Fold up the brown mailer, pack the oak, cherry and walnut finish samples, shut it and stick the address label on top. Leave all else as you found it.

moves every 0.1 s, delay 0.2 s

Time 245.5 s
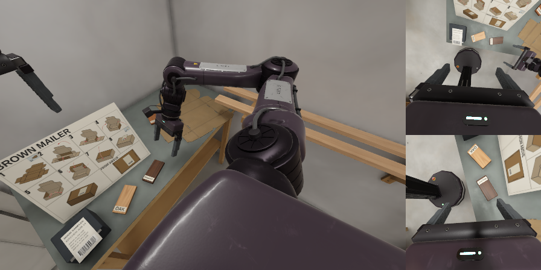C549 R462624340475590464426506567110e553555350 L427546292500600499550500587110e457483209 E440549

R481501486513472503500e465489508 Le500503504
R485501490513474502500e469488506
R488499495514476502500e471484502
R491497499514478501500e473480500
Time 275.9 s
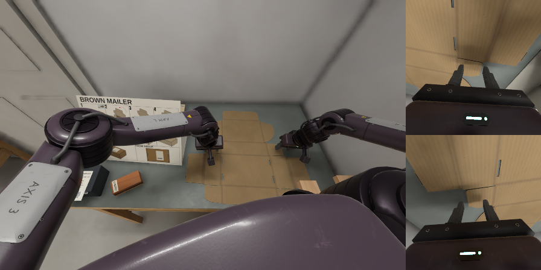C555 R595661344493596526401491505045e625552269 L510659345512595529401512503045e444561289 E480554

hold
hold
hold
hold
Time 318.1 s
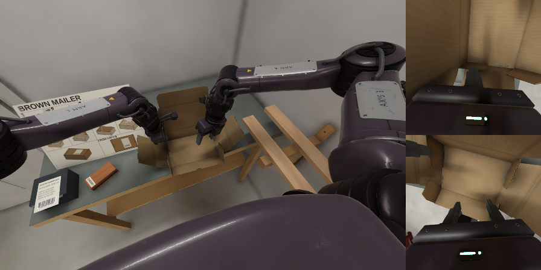C555 R504638341478597495575520563060e585545322 L458649351510597523527519406000e409554280 E480554

R516496494511471494500
R516496494511472494500
R516496494511472493500
R516496494511472493500e506490495
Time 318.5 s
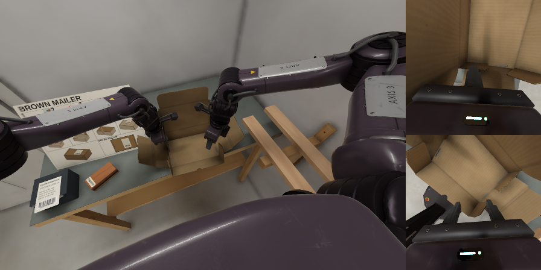C555 R512637339488599504541501591060e586541321 L458649351510597523527519406000e409555280 E480554

R515495494511472494500
R515495494511472494500
R514499495510473494500
R509518499505482495500
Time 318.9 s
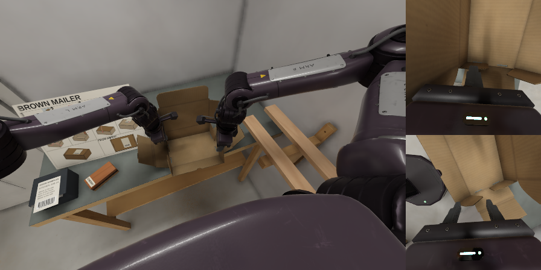C555 R518635337492598516503484599060e590536318 L458649351510597523527519406000e409554280 E480554

R504534503499492496500e493520508
R500525503497497498500e495517506
R499508500
hold
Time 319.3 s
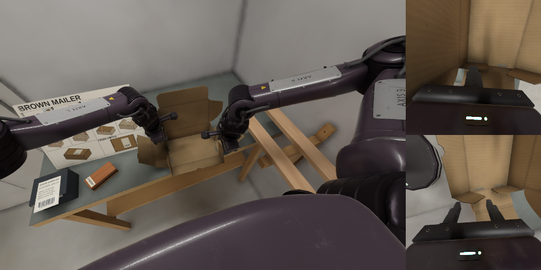C555 R522644337495598520473479594060e592541318 L458649351510597523527519406000e409554280 E480554

hold
R500499500
hold
R498501504
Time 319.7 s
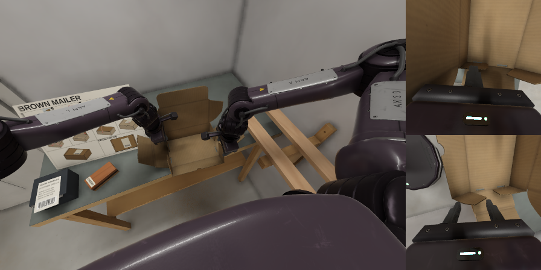C555 R522644337494598520473479594060e592542318 L458649351510597523527519406000e409554280 E480554

R496503511
R495503516
R494501517498500499500
R494503517496500498500
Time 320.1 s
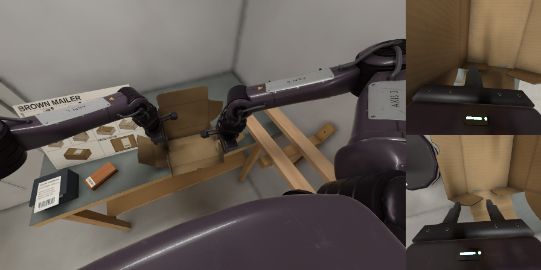C555 R521645340494598520473480594061e591543319 L458649351510597523527519406000e409554280 E480554

R494505518495500498500
R495507518494500498500
R496510518492500498500
R496511517492500498500
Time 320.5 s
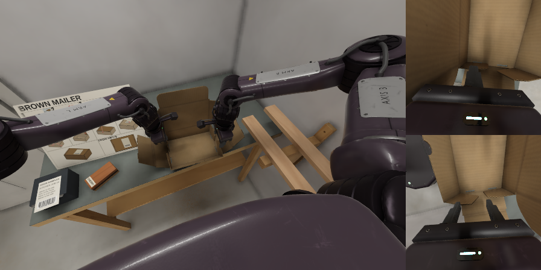C555 R519645347496599514472486595060e585542322 L458649351510597523527519406000e409555280 E480554

R496512515494500498500
R496513511496500499500e479504507
R496514507
R498512502
